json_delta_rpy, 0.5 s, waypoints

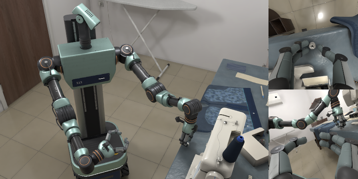R 574 72 100, -36 92 17, 86 40 -31, 30, tips 0 -24 130, 12 23 130, -12 23 130. L 651 398 28, 0 1 -100, -50 87 0, 25, tips 0 22 146, 12 -20 147, -12 -20 146. Camera 1556 -199 1131, -77 26 -59, 32 95 0

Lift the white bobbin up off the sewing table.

{"right": {"position": {"x": 0.0, "y": 0.0, "z": 0.1}, "thumb": {"thumb_x": 0.0, "thumb_y": 0.1, "thumb_z": -0.3}, "index": {"index_x": 0.0, "index_y": -0.2, "index_z": 0.1}, "middle": {"middle_x": 0.0, "middle_y": -0.2, "middle_z": 0.1}}, "left": {"position": {"x": 0.5, "y": 0.3, "z": -9.9}, "grip": 0.19, "thumb": {"thumb_x": 0.0, "thumb_y": -0.4, "thumb_z": 0.0}, "index": {"index_x": 0.0, "index_y": -0.4, "index_z": -0.1}, "middle": {"middle_x": 0.0, "middle_y": -0.3, "middle_z": 0.1}}}
